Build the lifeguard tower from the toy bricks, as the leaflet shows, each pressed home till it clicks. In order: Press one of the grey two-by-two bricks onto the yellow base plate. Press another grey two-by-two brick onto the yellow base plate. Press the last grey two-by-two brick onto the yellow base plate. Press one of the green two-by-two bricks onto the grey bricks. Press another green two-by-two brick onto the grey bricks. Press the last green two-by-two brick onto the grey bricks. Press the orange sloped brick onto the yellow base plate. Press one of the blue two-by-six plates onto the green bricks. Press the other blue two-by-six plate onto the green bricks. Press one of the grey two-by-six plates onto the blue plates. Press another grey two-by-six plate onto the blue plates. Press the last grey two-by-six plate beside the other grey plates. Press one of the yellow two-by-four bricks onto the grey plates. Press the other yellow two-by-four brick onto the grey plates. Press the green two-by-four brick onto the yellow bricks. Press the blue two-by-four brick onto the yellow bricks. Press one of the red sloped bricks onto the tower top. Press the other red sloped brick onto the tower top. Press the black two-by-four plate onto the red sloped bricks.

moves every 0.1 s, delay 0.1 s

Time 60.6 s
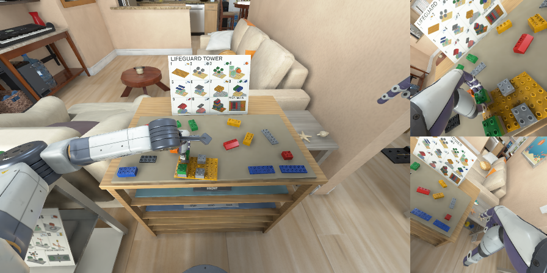C545 R605549316500600500500500600072t515488623i515605624m506544574r490540566l479539560e638567257 L481616344501600500494500400028t515476624i523434625m507433625r490459558l479459552e397577303 E500545

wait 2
L500504500t501485496i499508498m499506498r499499501
L500507500t502474492i499513496m499511496
L500510500t503468488i498516495m499514495r500499500
L500513500i498516495r500499498l500500499
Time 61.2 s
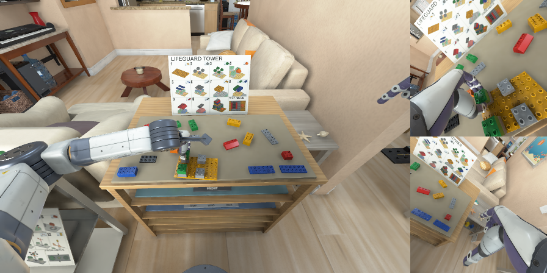C545 R605549316500600500500500600072t515488623i515605624m506544574r490540566l479539560e638567257 L481616344501600500494500400026t515475624i524434625m506433624r490458558l479459552e397578303 E500545

L500512500t504468488i498517495m500514495
Lt503469489l500499499
L499507500
L500504500
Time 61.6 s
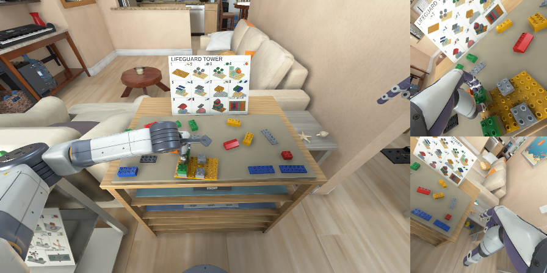C545 R605549316500600500500500600072t515488623i515605624m506544574r490540566l479539560e638567257 L481617345501600501494501400025t515475624i524435625m507434624r490457556l478458551e397579303 E500545

L500502500
L500501500
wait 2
L500500500t501483496i498508498m499507498
L500499500t500499500i500501500m500501500
Lt500502500i500498500m500498500
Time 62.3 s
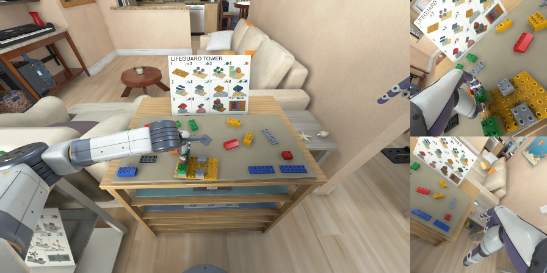C545 R605549316500600500500500600072t515488623i515605624m506544574r490540566l479539560e638567257 L481617344501600500494500400026t515475624i524435626m507434625r490457556l478458551e397578302 E500545

L500499500t500504500i500496500m500496500
L500497500t500507500i500490500m500491500r500501502l500501501
L500494500r500502504l500500503
L500489500t500503500i500494500m500495500r500501503l500501503
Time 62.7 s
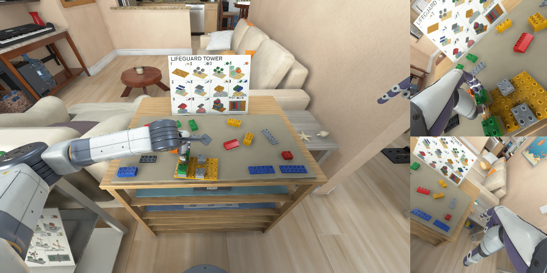C545 R605549316500600500500500600072t515488623i515605624m506544574r490540566l479539560e638567257 L481616344500600500494500400035t515480624i524430626m507429625r490457557l478458551e397578302 E500545

L498484501500499500500i499499500r500501507l501502506
L491480506500498500500t500499500r500501505
L480480511500496500500r500501505l500500503
L465484520500493500500r500500502l500500502e479485489
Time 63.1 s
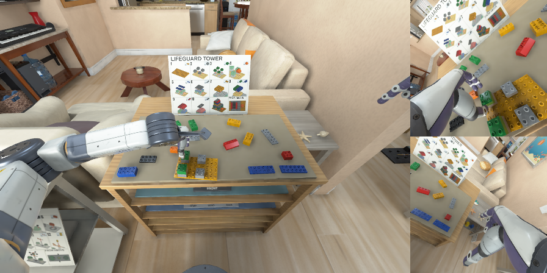C545 R605549316500600500500500600072t515488623i515605624m506544574r490540566l479539560e638567257 L479610345500600500495500400043t515483624i524424626m507424625r490459564l479460557e397575303 E500545

L453489526500491500500
L446495530500490500500r500500501
L443498532500490500500
L442501532500490501500
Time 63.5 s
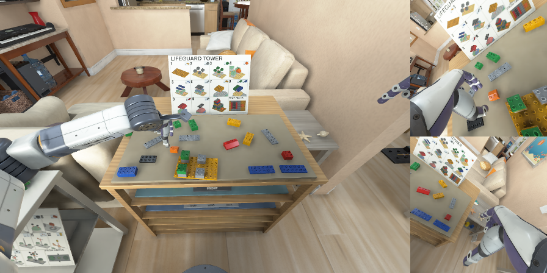C545 R605549316500600500500500600072t515488623i515605624m506544574r490540566l479539560e638567257 L462605355501600500507500400043t515482624i523425626m507424625r490460566l479460559e387570297 E500545

L442502533500489501500e482493483
L442506533501489500500
L443509532501489500500
L442514532500489500500
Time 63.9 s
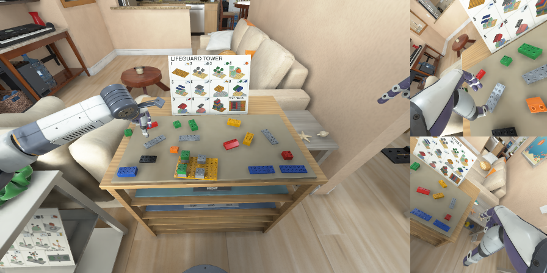C545 R605549316500600500500500600072t515488623i515605624m506544574r490540566l479539560e638567257 L438606368500600500522500402043t515482624i523425626m507424625r490460566l479460559e380568290 E500545

L445516531500490500500
L449516528501491501500
L458513524501492501500
L472509517501494500500
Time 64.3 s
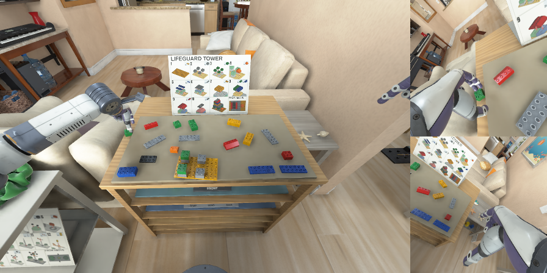C545 R605549316500600500500500600072t515488623i515605624m506544574r490540566l479539560e638567257 L415612381500600499535499406043t515482624i523425626m507424625r490460566l479460559e379570287 E500545

L486505509
L495502503
L499501501500499501500e500496501
hold
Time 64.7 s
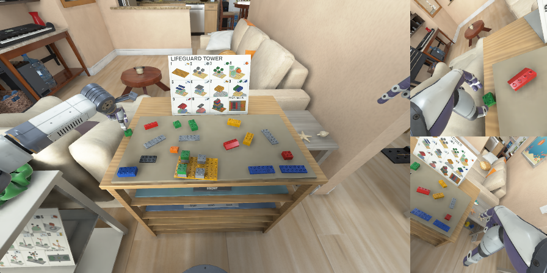C545 R605549316500600500500500600072t515488623i515605624m506544574r490540566l479539560e638567257 L407615385501600500540500408043t515482624i523425626m507424625r490460566l479460559e379571288 E500545

hold
hold
L501506499
L501513499501501500500
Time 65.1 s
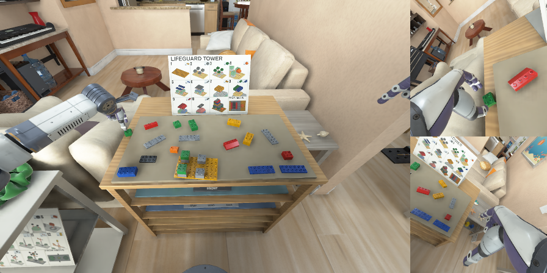C545 R605549316500600500500500600072t515488623i515605624m506544574r490540566l479539560e638567257 L407615386500600500541500409043t515482624i523425626m507424625r490460566l479460559e379570288 E500545

L500518499
L500520500t500495500i500506500m499505500
L500518500
L500515500t500495500i500506499
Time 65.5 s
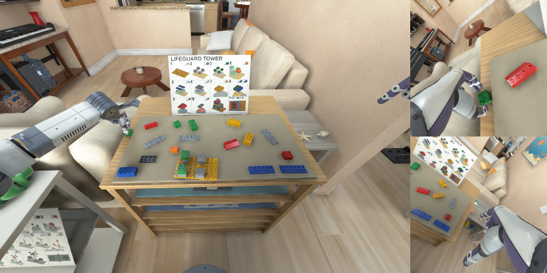C545 R605549316500600500500500600072t515488623i515605624m506544574r490540566l479539560e638567257 L407622385500600500540500408038t515480624i523427626m506427625r490460566l479460559e379572288 E500545

L500509500t500496500i500507499m500505500
L500505500t500496500i500506500m500505500
Lt500496500
Lt500501500i500498500
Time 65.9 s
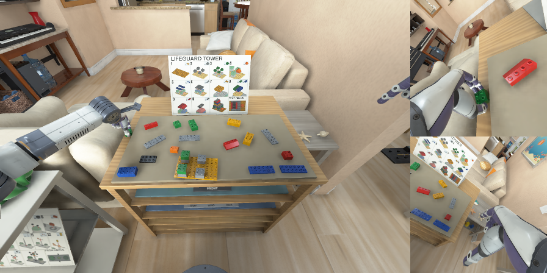C545 R605549316500600500500500600072t515488623i515605624m506544574r490540566l479539560e638567257 L407625385500600501540501408029t515477625i524433626m506432625r490460566l479460559e380574287 E500545

Lt500495499i500502499r500500499
Lt500492498i500504499m500503499r500500497l500500498
hold
Lt500492498r500500497l501500497
Li499504499m500504499r500500497
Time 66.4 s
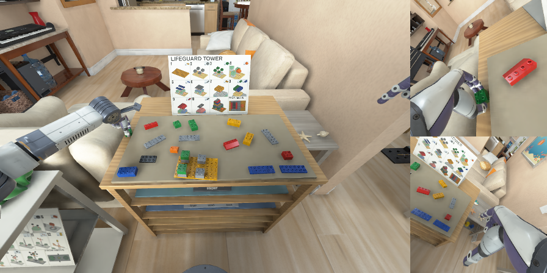C545 R605549316500600500500500600072t515488623i515605624m506544574r490540566l479539560e638567257 L407626385500600501540501408028t515476624i524433626m506433625r490460564l478460557e380574287 E500545

Ll501499498
Lr500500497l500500498
L500499500
L500497500t501492499m500503499r500499497l500500498
L504492498
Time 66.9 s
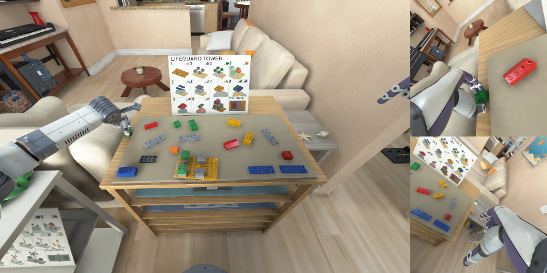C545 R605549316500600500500500600072t515488623i515605624m506544574r490540566l479539560e638567257 L407625385500600501540501408028t515476624i524434626m506433625r490460560l479460554e380574287 E500545

L509485496500501500500
L521479491500503500500r499499499l500499499
L536475484500506500500
L548474477500507500500
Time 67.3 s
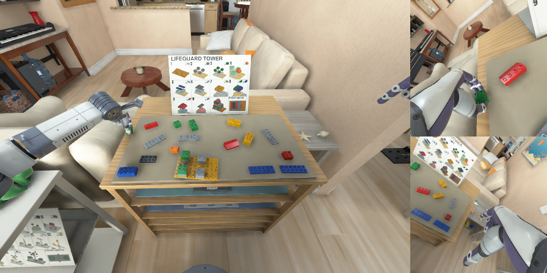C545 R605549316500600500500500600072t515488623i515605624m506544574r490540566l479539560e638567257 L413619383500600501538501407028t515476624i523433626m506432625r490459558l478459553e379572287 E500545

L555474474500508499500e504493507
L558476473499509499500e507492511
L559478472499509500500e512495515
L559484472499509500500e515498517
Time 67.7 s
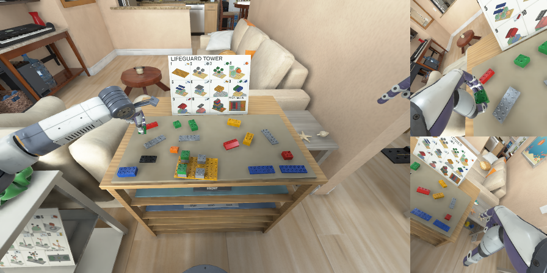C545 R605549316500600500500500600072t515488623i515605624m506544574r490540566l479539560e638567257 L436609372500600501526501404028t515476624i523433626m506432625r490458558l478459552e380570290 E500545

L559491473500509500500e519501519
L559497473500509500500e521502520
L559499473500509500500
L559500472499509499500
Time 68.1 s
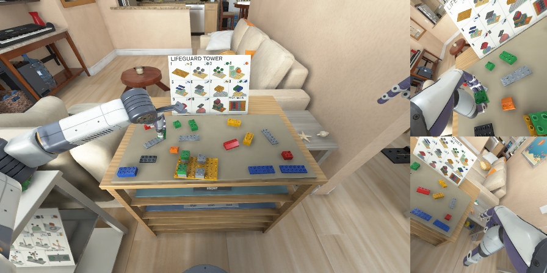C545 R605549316500600500500500600072t515488623i515605624m506544574r490540566l479539560e638567257 L460605361500600501514501401028t515476624i523433626m506432625r490458558l478459552e388570297 E500545

L560501472499509499500
L558504472499509500500
L555508474500509500500e537507520
L547512478500507500500e533506516
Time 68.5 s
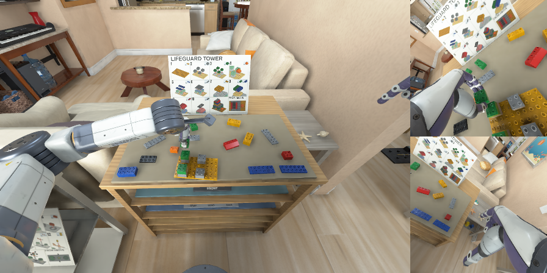C545 R605549316500600500500500600072t515488623i515605624m506544574r490540566l479539560e638567257 L484606349500600501501501400028t515476624i523433626m506432625r490458558l478459552e401573307 E500545

L535514483500505500500
L520514490500503499500
L508514495500502499500
L502510499
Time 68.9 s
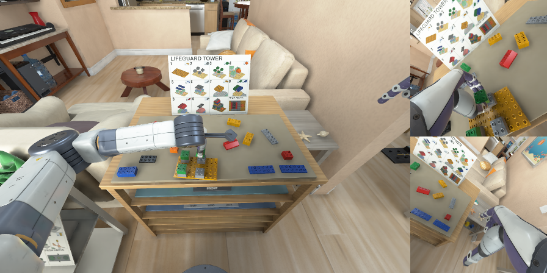C545 R605549316500600500500500600072t515488623i515605624m506544574r490540566l479539560e638567257 L496612343501600501495501400028t515476624i523433626m506432625r490458558l478459552e412576311 E500545

L501506500
hold
L500501500
hold
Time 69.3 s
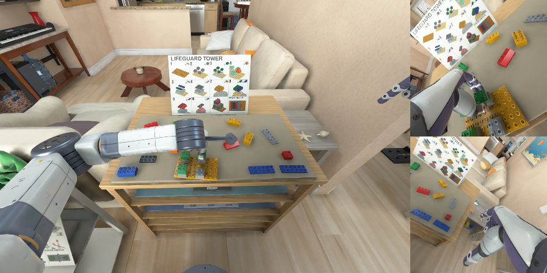C545 R605549316500600500500500600072t515488623i515605624m506544574r490540566l479539560e638567257 L497614343501600501494501400028t515476624i523433626m506432625r490458558l478459552e412578311 E500545

hold
hold
L500497500500500499500
L499494500500500498500
L498492500499499494500
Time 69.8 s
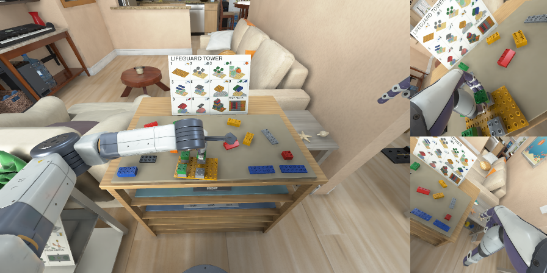C545 R605549316500600500500500600072t515488623i515605624m506544574r490540566l479539560e638567257 L497613343502600501494501400028t515476624i523433626m506432625r490458558l478459552e412578311 E500545

L498492500499499491500
L498495500499499491500
L498500500500499493500
L499506500500499496500
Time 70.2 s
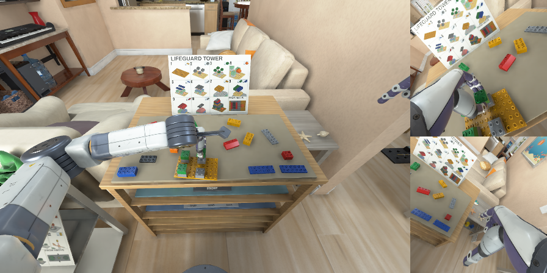C545 R605548316500600500500500600072t515488623i515605624m506544574r490540566l479539560e638567257 L497611343513599500496500400028t515476624i523433626m506432625r490458558l478459552e408579309 E500545

L500509500
L500508500
L499506500
hold
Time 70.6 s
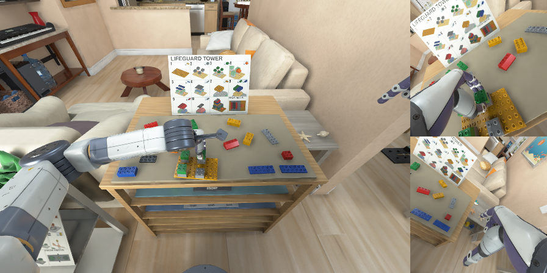C545 R605549316500600500500500600072t515488623i515605624m506544574r490540566l479539560e638567257 L497614343515599500496501400028t515476624i523433626m506432625r490458558l478459552e406581307 E500545

hold
hold
L501500500499501496500
L500501500499501492500t501493499i500505499m500505498r500499499
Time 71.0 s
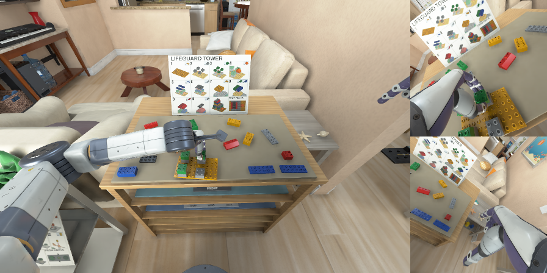C545 R605549316500600500500500600072t515488623i515605624m506544574r490540566l479539560e638567257 L496614343515599500496501400028t515476624i523433626m506432625r490458558l478459552e406581307 E500545

L499502500499501494500
L500502500
L501502500
L501503500
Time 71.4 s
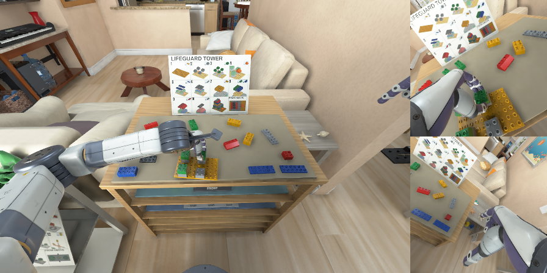C545 R605548316500600500500500600072t515488623i515605624m506544574r490540566l479539560e638567257 L497615343522598498495500400028t516476625i524434626m506433625r490458557l478459552e404583304 E500545

hold
hold
hold
hold
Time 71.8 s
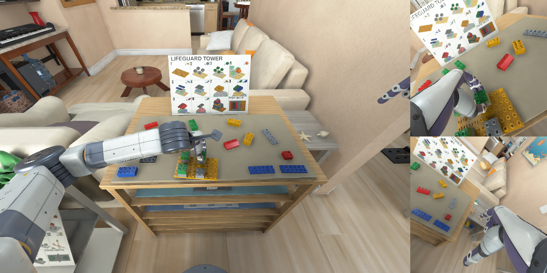C545 R605549316500600500500500600072t515488623i515605624m506544574r490540566l479539560e638567257 L497615343522598499495500400028t516476625i524434626m507433625r490458557l478459552e404583304 E500545

Lt502484496i499507498m499507498r500500501
L500501500t503473492i498513496m499512496
L500504500t504467488i498516495m499515494
L500507500r500499499l500500499
L500510500t504467488i498517495m499515494r500499498
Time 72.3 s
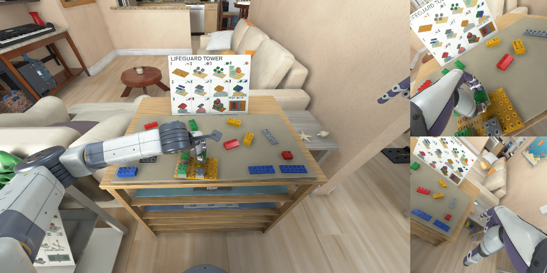C545 R605549316500600500500500600072t515488623i515605624m506544574r490540566l479539560e638567257 L497616343522598499495500400025t516475624i524434625m506434625r490458558l478459552e404584304 E500545

L500513500i497517494
L500512500499500500500l500499499
hold
L500508500t503467488m500515494e499499500
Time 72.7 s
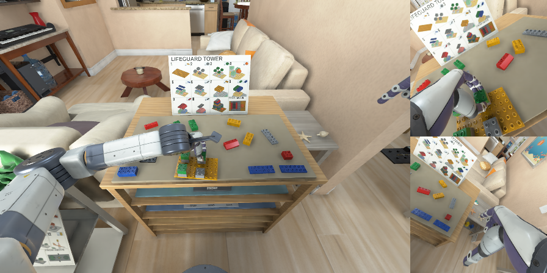C545 R605548316500600500500500600072t515488623i515605624m506544574r490540566l479539560e638567257 L497617343523597499495500400025t516475624i524434625m505434625r490457556l478458551e403585304 E500545

L500505500
L500503500
L500502500
L500502500
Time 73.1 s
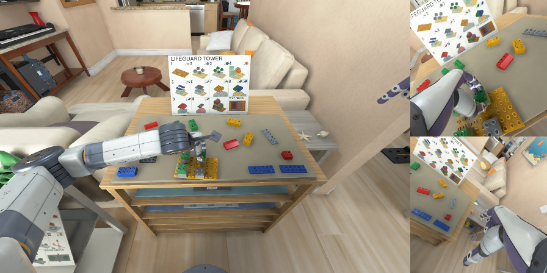C545 R605549316500600500500500600072t515488623i515605624m506544574r490540566l479539560e638567257 L497616343523597498495500400025t516475624i523434625m506434625r490457556l478458551e403583304 E500545

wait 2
L500501500t501483496i499509498m500508498
L500500500t501500500i500501500m500501500
Lt500502500i500498500m500498500
L500499500t500504500i500496500m500496500
L500498500t500507500i500491500m500491500r500501502l500501501
L501495500i500492500m500491500r500500504l501503503
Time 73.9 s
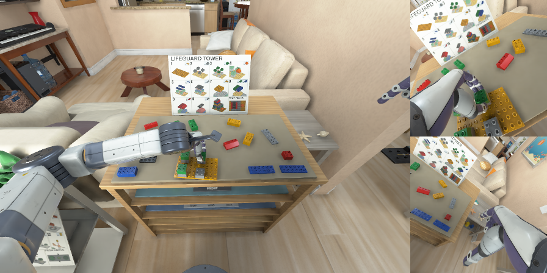C545 R605549316500600500500500600072t515488623i515605624m506544574r490540566l479539560e638567257 L497616343522597498495499400031t516477625i524432626m506431625r490457556l478458551e403583304 E500545

L501489500t500504500i500495500m500495500r500501505l501503504
L499483502500501500500t499500500m500499500r500501503l501501505
L496480507500503501500m500501500r500503504l501500504
L491482515500507502500r500502504
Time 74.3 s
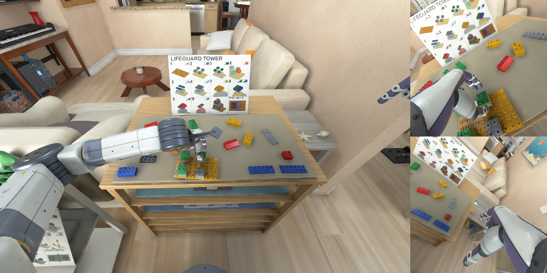C545 R605549316500600500500500600072t515488623i515605624m506544574r490540566l479539560e638567257 L497612343522597498494499400044t516483625i524425626m506424625r490458561l478461555e403581305 E500545

L484487528501514503500r500501505l500500502
L477493540501521504500r500500502l500500502
L472497549502525505500r500500502
L470499553502527505500
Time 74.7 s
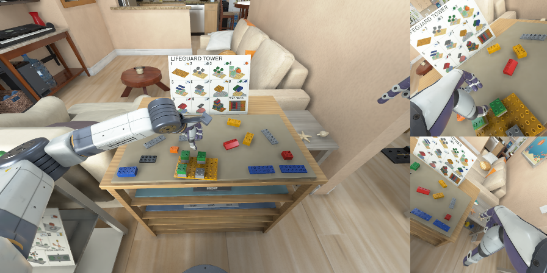C545 R605549316500600500500500600072t515488623i515605624m506544574r490540566l479539560e638567257 L491607353517598495476499403042t515482625i524425626m506424625r490460565l478461558e399576304 E500545

L470501553503528505500
L470503553504528505500
L470506553505528504500l500500501
L471509552505527504500
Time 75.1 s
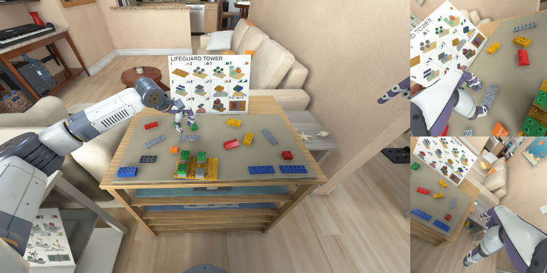C545 R605549316500600500500500600072t515488623i515605624m506544574r490540566l479539560e638567257 L478607375507600493441499419042t515482625i524425626m506424625r490460566l479461559e398572305 E500545

L473512546505525504500
L478511538505521503500
L485507524504513502500
L492504512503507501500
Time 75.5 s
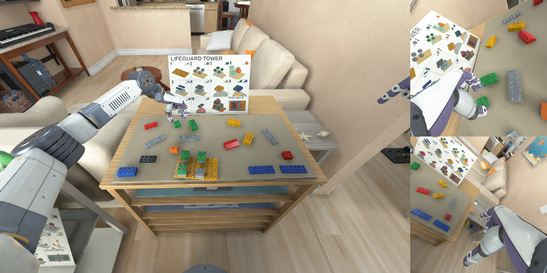C545 R605549316500600500500500600072t515488623i515605624m506544574r490540566l479539560e638567257 L467611394501600498417500445042t515482625i524425626m506424625r490460566l478461560e409572311 E500545

L496502504
hold
hold
hold
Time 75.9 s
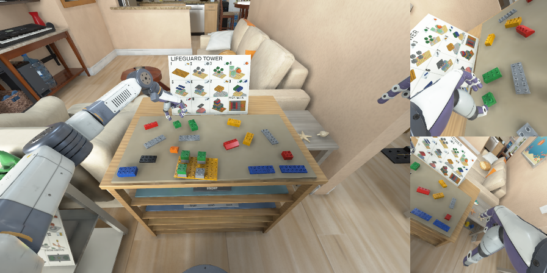C545 R605549316500600500500500600072t515488623i515605624m506544574r490540566l479539560e638567257 L465612397501600500413501450042t515482625i524425626m506424625r490460566l478461560e412571313 E500545

L500506501
L500513501
L500519501e502504501
L500520501500500501500t500494500i500506500m500505500
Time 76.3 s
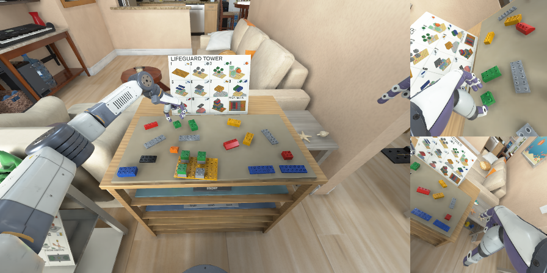C545 R605549316500600500500500600072t515488623i515605624m506544574r490540566l479539560e638567257 L465615397500600500413500450042t515482625i524425626m506424625r490460566l478461560e413573313 E500545

L499518500
L500515499t500494500i500506500m500505500
L500509500t500495500i500506500m500505500
L500504500t500495500i500506500m500505500
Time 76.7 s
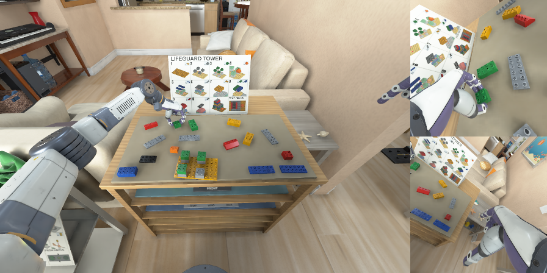C545 R605549316500600500500500600072t515488623i515605624m506544574r490540566l479539560e638567257 L465622397499600500413499450031t515476625i524431626m506429625r490460566l478461560e413575312 E500545

L500501500t500500499i500501500m500505500
Lt500497499i500503499m500501499
Lt501492498i499505499m500502499r500499498l501500498
L500501500t501490499i499505499r500500497
Lt501491498m500503499l501500497
Lr500500497
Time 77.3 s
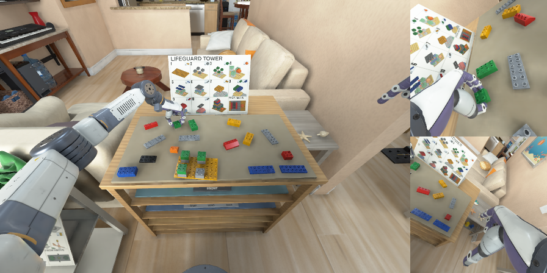C545 R605549316500600500500500600072t515488623i515605624m506544574r490540566l479539560e638567257 L465623397499600500413500450028t515475624i524433626m506432625r490460565l479461558e413575312 E500545

Lt501492498r500500497l500500498
Lr500500497l500500498
hold
L500499500r500500497l500499498
L500497500
L502490496500501500500
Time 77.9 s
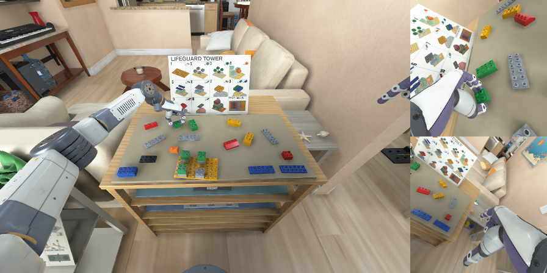C545 R605549316500600500500500600072t515488623i515605624m506544574r490540566l479539560e638567257 L465623397499600500413500450028t515475624i524433626m506432625r490460560l479460555e414575312 E500545

L504481490500502500500r500499499l500499498
L510474477500505500500
L517472461500509499500
L522473448499513499500r500499499
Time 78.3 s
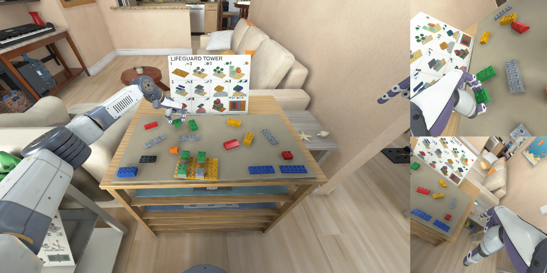C545 R605549316500600500500500600072t515488623i515605624m506544574r490540566l479539560e638567257 L467616393499600500412500453028t515475624i524433626m506432625r490459558l478459553e410573311 E500545

L524476442499514500500e477497488
L526482439499515500500e481496490
L528490437499515499500
L528497436498516499500
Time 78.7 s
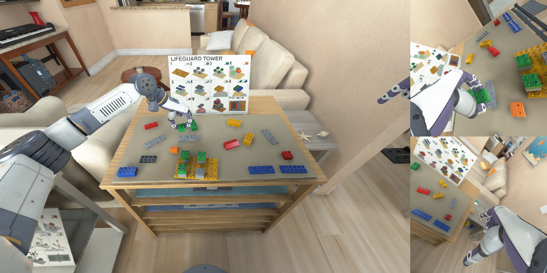C545 R605549316500600500500500600072t515488623i515605624m506544574r490540566l479539560e638567257 L476606370500600501405500470028t515475624i524433626m506432625r490459558l478459552e400572306 E500545

L527500437499515500500
L526502439499515500500
L526504439499515499500e500505498
L523509447498513499500e501506499
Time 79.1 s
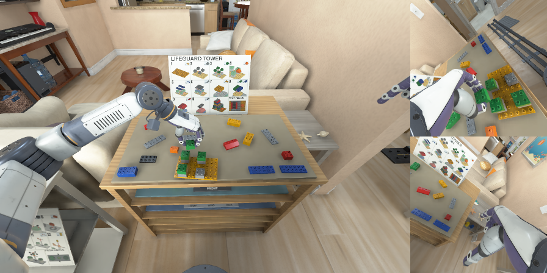C545 R605549316500600500500500600072t515488623i515605624m506544574r490540566l479539560e638567257 L488605345500600500400500491028t515475624i524433626m506432625r490459558l478459552e396575303 E500545

L518514460499510500500
L511517476499506500500
L505516489
L502513497
